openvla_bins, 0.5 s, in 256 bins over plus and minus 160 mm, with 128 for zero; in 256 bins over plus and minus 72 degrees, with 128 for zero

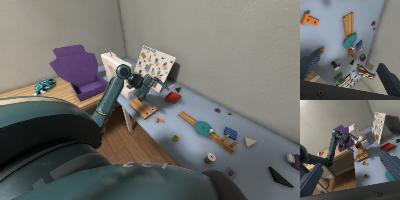R 394 91 171, -69 -44 58, 71 -25 66, 110. L 46 -15 514, 78 51 37, 62 -72 -31, 110. Base. Head 32 43. Camera 537, 0 -73 -68

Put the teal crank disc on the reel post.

128 128 128 128 128 128 255 216 164 132 79 103 126 255 128 128 128 128 128
